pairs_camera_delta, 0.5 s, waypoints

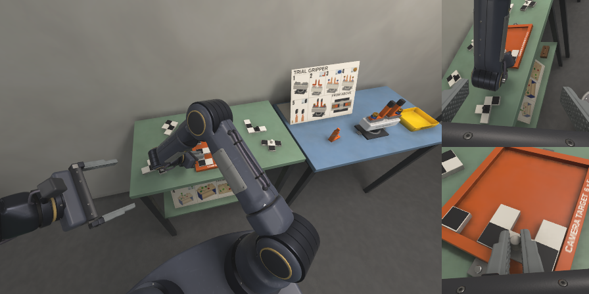R -97 37 853, 57 -2 82, 68 57 -46, 12. L -249 93 453, 52 -11 85, 44 88 -15, 110. Camera 1527, 0 -62 -78

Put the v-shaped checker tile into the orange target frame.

R: position x=-1 y=-3 z=-6 rotation rx=-0.1 ry=-0.1 rz=+0.1 grip=+28 | L: position x=+0 y=+0 z=+0 rotation rx=+0.0 ry=+0.0 rz=+0.0
